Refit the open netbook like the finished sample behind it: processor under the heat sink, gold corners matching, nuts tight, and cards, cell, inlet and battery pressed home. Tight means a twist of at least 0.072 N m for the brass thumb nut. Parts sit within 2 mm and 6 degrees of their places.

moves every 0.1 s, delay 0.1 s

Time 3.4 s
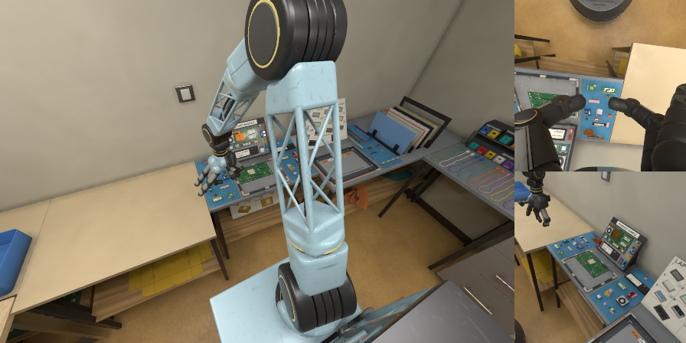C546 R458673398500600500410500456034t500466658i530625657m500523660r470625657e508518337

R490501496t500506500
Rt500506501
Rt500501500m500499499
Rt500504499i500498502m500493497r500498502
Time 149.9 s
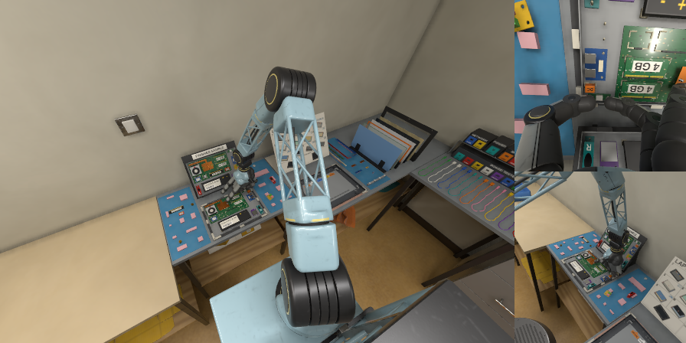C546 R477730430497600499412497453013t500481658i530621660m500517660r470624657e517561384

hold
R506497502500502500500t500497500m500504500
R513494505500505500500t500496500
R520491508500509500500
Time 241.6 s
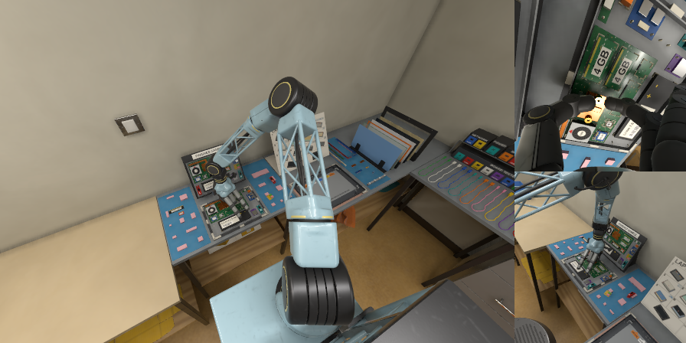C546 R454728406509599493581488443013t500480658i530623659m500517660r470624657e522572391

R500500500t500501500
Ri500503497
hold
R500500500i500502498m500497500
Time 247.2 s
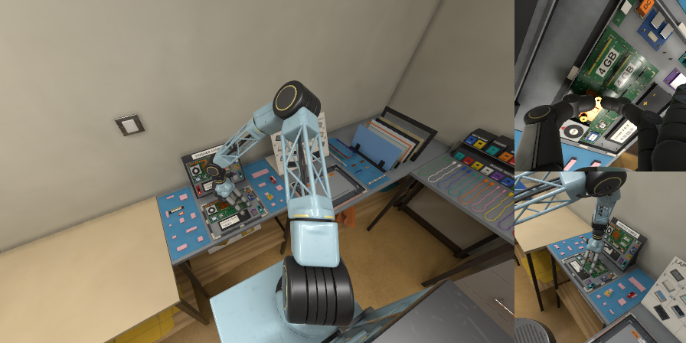C546 R454728406510599493583488446007t500481658i530625657m500510661r470624657e525576393

R500500500500552500500i500492506r500492506
R500500500499553500500t500508496i500492506m500487492r500492506
R500500500498554500500i500492506r500492506
R500500500497555500500i500492505r500492505
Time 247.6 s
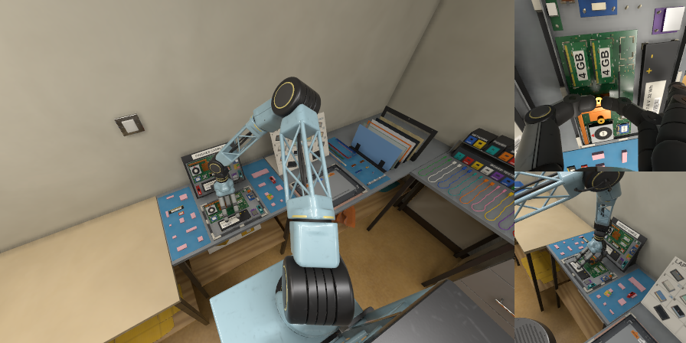C546 R454728406503599487523487404006t500482658i530615665m500511661r470616664e524572391

R500500501497555500500i500492505r500492505
R501500500498553501500i500492505r500492505
R501500500499552501500i500492505r500492505
R501500500499551500500t500507497i500492504r500492505
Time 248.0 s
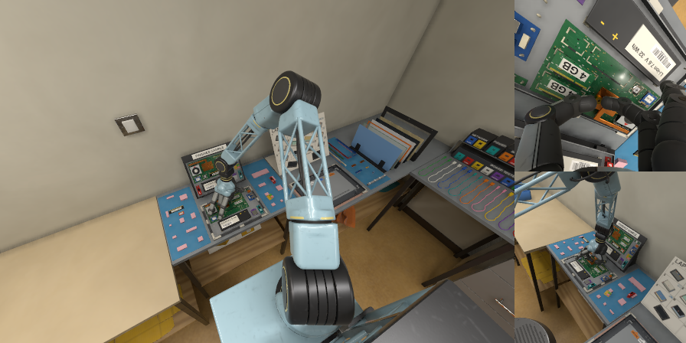C546 R453728406491599486445483418006t500482658i530606671m500511661r470606671e522565387

R500500500499551500500
R500500500500552500500
R501500500500548499500i500496502
R501500500500528499500
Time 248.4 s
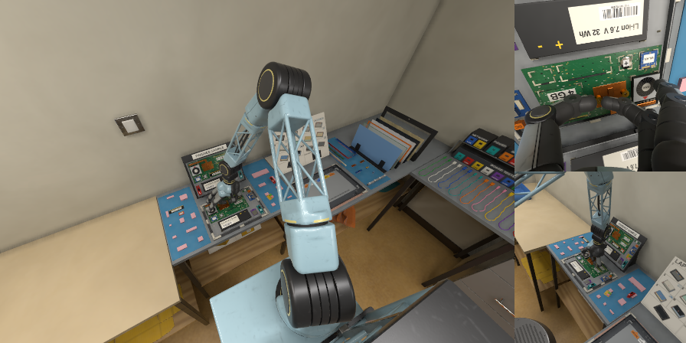C546 R453728406483598496403483482006t500482658i530598675m500511661r470598675e510557381

hold
R501500500500500500500
hold
R500500500500500500500
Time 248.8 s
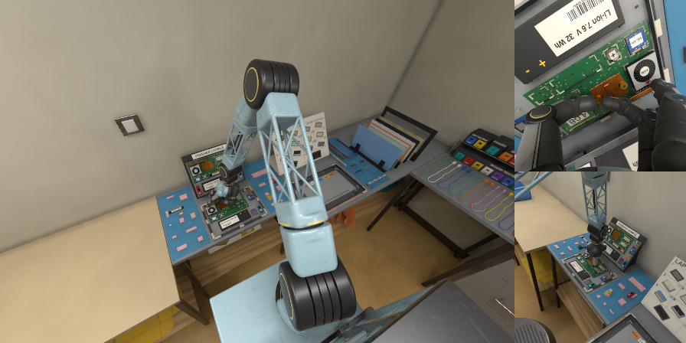C546 R453728406483599501402483507006t500483658i530595676m500512661r470598675e503554377

hold
hold
hold
R501500500500498500500t500505497m500488492
R502500500500497500500t500502499m500495497
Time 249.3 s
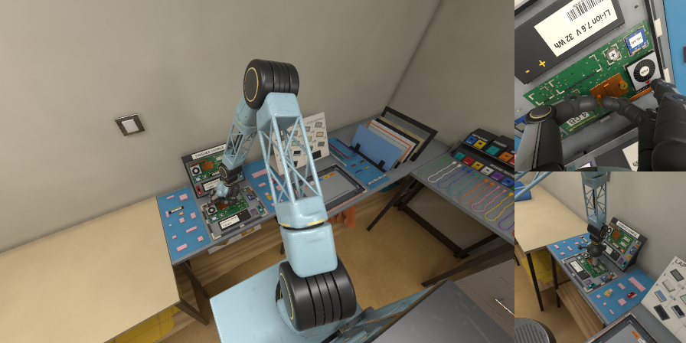C546 R453728406483599501402483507006t500483658i530595677m500512661r470598675e503554377

R502500501500495500500t500499500m500501500
R501500501500489500500
R501500500500472500500t500498500m500501500
R500501499500455500500t500498500m500501500
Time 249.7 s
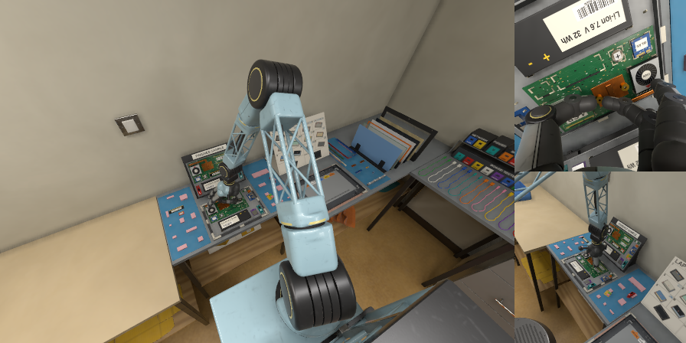C546 R453728407484599498402484493007t500482658i530595677m500513662r470598675e506555379

R501500500500449500500t500496500i500510495m500505499r500509495
R500500501499449500500t500498500i500516491r500514492
R499500501500448500500t500499500i500517490r500515491
R500501500501446499500t500501500i500516489r500512491
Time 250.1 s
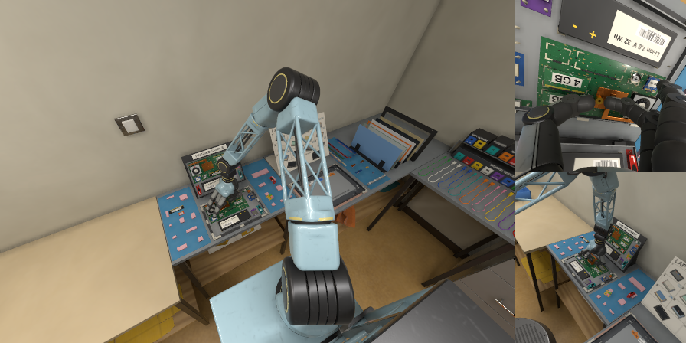C546 R454728406489599487435483426014t500479658i530606671m500517661r470608670e520563386

R500500499502445499500i500514490m500500499r500508494
R499500500503445499500i500511492r500505496
R500500500502446500500t500501500i500506495r500506495
R500500499501447500500i500502498r500505496
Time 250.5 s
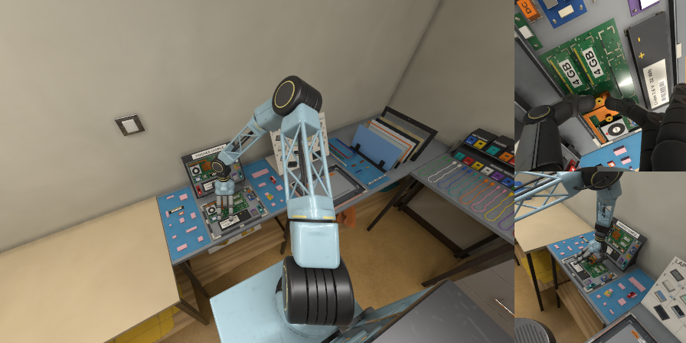C546 R454728406501599487512486402014t500480658i530623659m500517660r470617664e525571391

R500500500501449500500i500503498r500505496
R500500500501449500500i500504496r500505496
R500500500500450500500i500503498r500505496
R500500499500465500500e503506503
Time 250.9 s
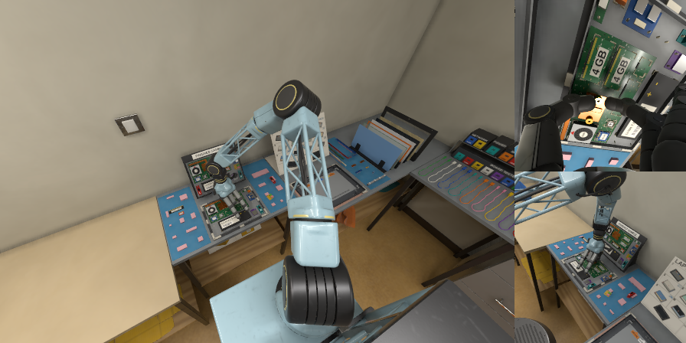C546 R454728406509599492578488439013t500481658i530624657m500517660r470622660e526575393

R500501499500486500500
Rr500502498
hold
hold
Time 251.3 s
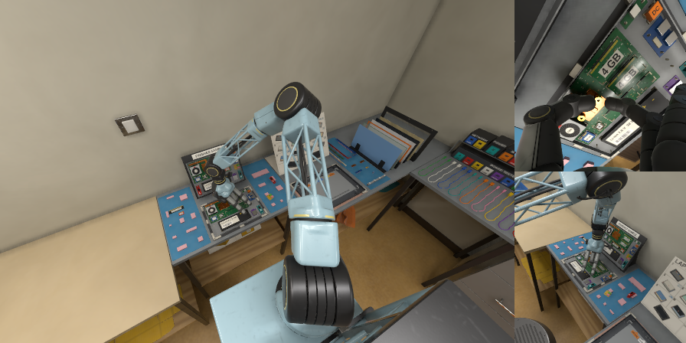C546 R454728406511599494590488458013t500481658i530624658m500517660r470623659e527577393

R500499500500501500500m500496500
R500499500500502500500
R500500500500502500500m500495500
R500500500500502500500m500495500
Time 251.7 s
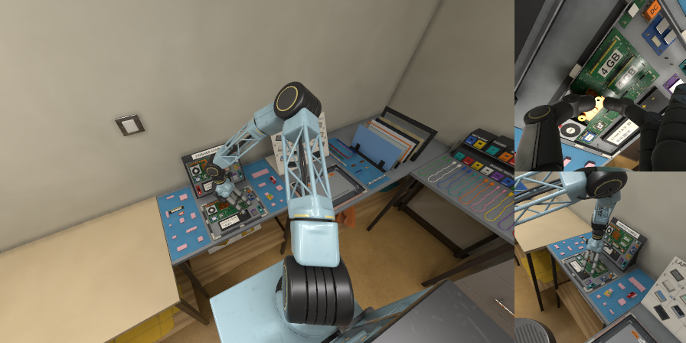C546 R454728406511599494589488456010t500481658i530623658m500514660r470622659e527577393

R500500500500504500500m500495500
R500500500500507500500m500495500
R500500500500520500500t500502499m500499499r500502498
R499500500500538500500t500504498i500499501m500495496r500499500
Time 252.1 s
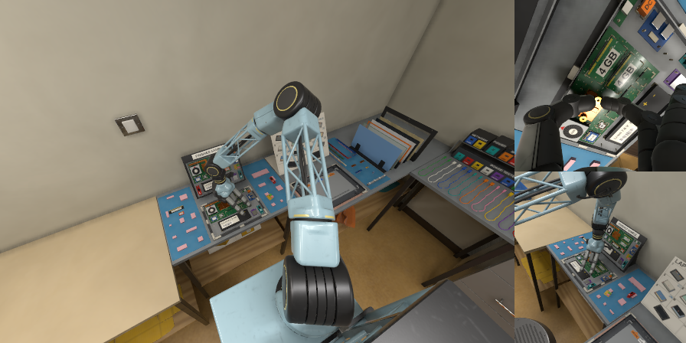C546 R454728406510599493584488447007t500480658i530623658m500510661r470622659e526577393

R499500500500548500500t500507497i500495505m500491494r500496503
R500500500500552500500t500507496i500491507m500489493r500493505e499492496
R500499500499553500500t500508497i500492507m500488493r500494504
R500499500497554500500i500492506m500487493r500496503
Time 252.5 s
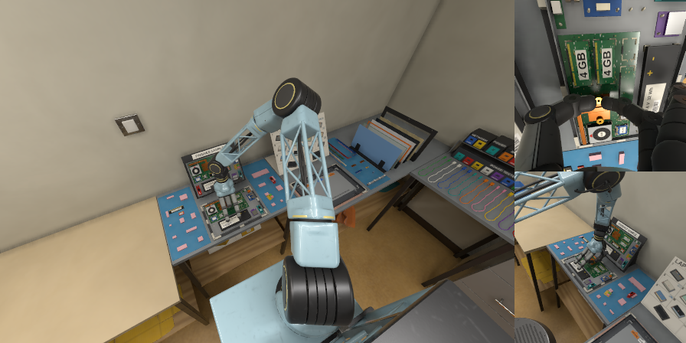C546 R454728406503599488527487405006t500482658i530617664m500511660r470612668e525573392

R500500500497555500500i500492505r500499500
R500500500498555501500i500492505m500487492r500501499
R501500500498553501500t500507496i500492505r500501499
R501500500498552500500i500492505
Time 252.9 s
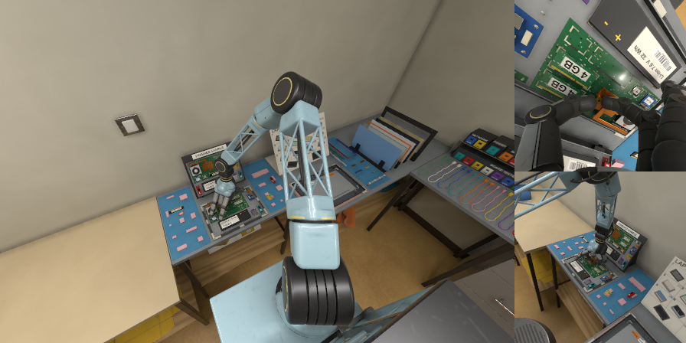C546 R453728406491599486448484416006t500482658i530607670m500512661r470604673e523567389

R500500500499551500500
R500500500500551500500
R500500499500552500500
R500500500500542500500
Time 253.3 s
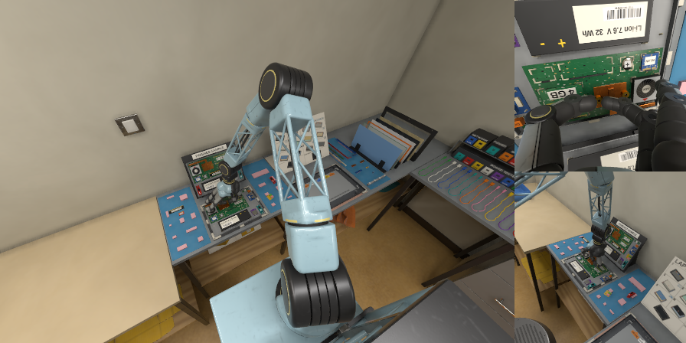C546 R453728406483599495404483478006t500482658i530601674m500512661r470603673e513559383

R501499500500521499500
hold
R501500500500500500500
hold
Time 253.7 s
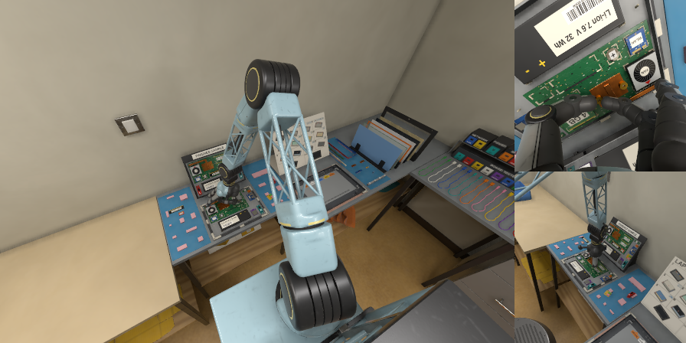C546 R453728406484599501402484507006t500483658i530601674m500512661r470603673e504554378

hold
R501500500500498499500t500503498m500492495r500503498
R501500500500497499500t500501500m500499500r500501500
R502500500500494500500t500499500m500501500
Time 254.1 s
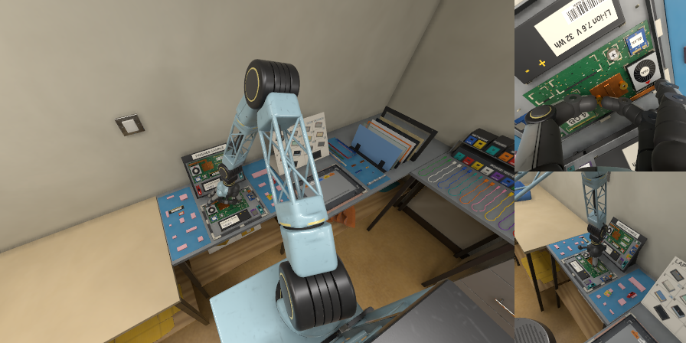C546 R453728406484599501402484506006t500482658i530601674m500512661r470603674e504554378

R502500500500488500500
R501501500499472500500t500498500m500501500r500501500
R500501500499455500500t500498500m500501499
R501500501500449500500t500497500i500511493m500504499r500509494
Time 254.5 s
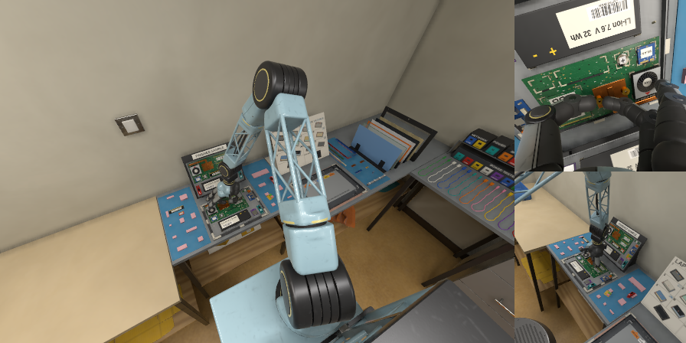C546 R454728406485599495404484476009t500481658i530600674m500513661r470604673e510556381

R500500500500449500500t500499500i500512493m500504499r500509494
R499500500500448500500i500513492r500511492
R500500501501447500500t500501500i500511492r500511492
R500500500502447499500r500510492
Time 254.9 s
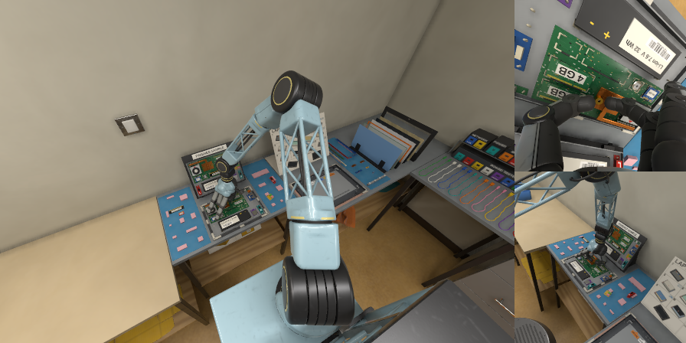C546 R454728406492599486451484414014t500480658i530614666m500517660r470612667e523566388

R499500499502446499500i500505496
R499500499502446500500i500505496m500499500r500508493
R500500500502447500500i500505496r500505496
R500500499501449500500i500505495r500505496
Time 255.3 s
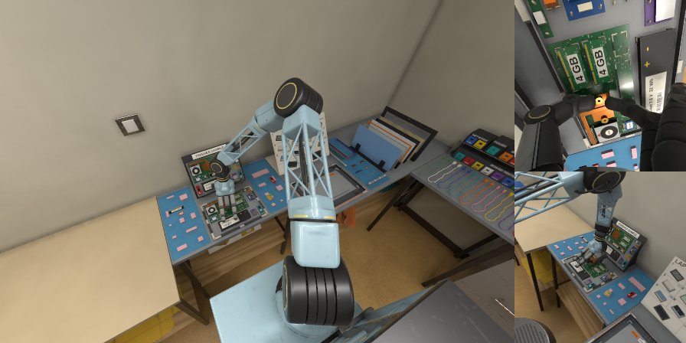C546 R454728406503599487530487405013t500481658i530620661m500517660r470621661e526573391

R499501500500450500500
R500500500500450500500i500504496
R501500500500463500500i500503497e502505502
R500500499500484500500i500503497r500502498
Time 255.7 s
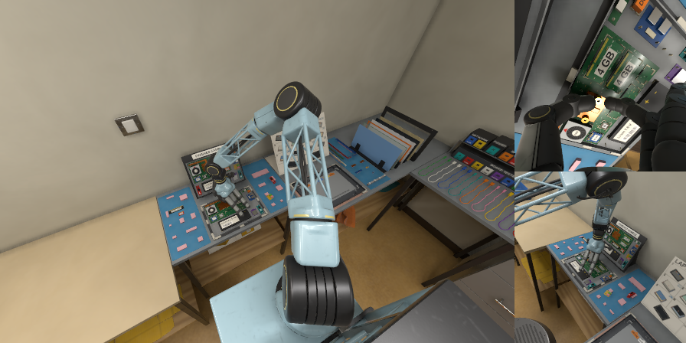C546 R454728406510599493586488451013t500481658i530620661m500517660r470623659e526577393

R500500500500497500500
Ri500503497
Ri500506494m500499500r500502498
Rt500504500m500496500
R500500500500502500500t500505500i500507494m500495500
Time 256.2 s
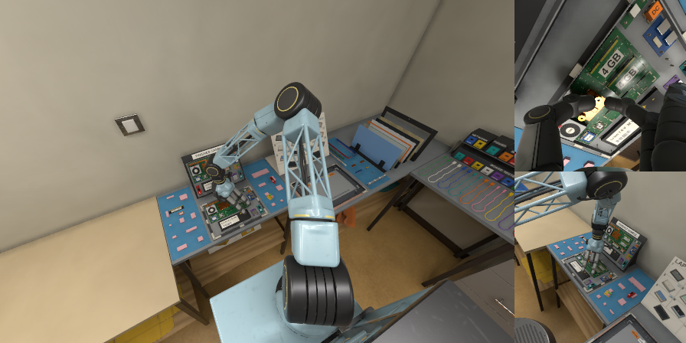C546 R454728406511599494590488458013t500481658i530618663m500516660r470622659e527577394

Rt500500499m500495500
R501500499500502500500t500499500m500495500
R501500499500504500500t500501499m500499499
R500500500500506500500t500504498i500499500m500496497r500501499
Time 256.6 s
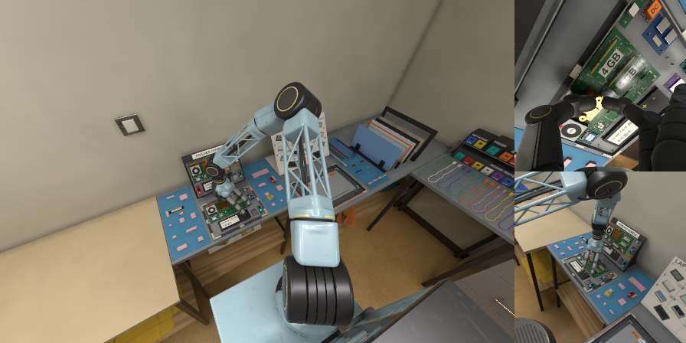C546 R454728406511599494589488455007t500481658i530624658m500511661r470622659e527577393

R500500500500518500500t500508497i500495504m500493495r500497502e501499500
R500500500500536500500t500509496i500491507m500489494r500493505
R500500500500548500500i500492506r500492506
R501500500500551500500i500495504m500488493r500495504
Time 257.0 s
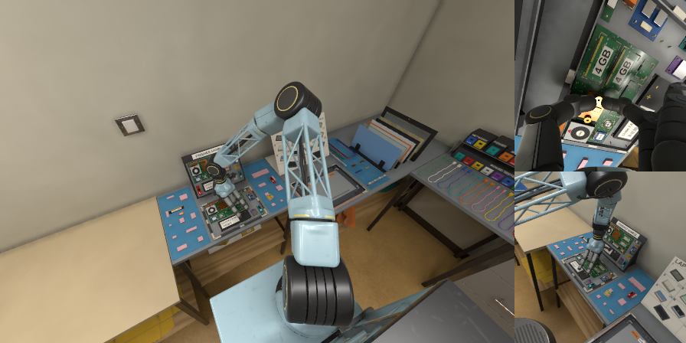C546 R454728406508599491571488431006t500482658i530615665m500512660r470615665e527576393

R501500500499552499500i500498501r500498501e499491495
R501500500498554499500
R501500500497555500500
R501500500497555501500i500502498r500502498
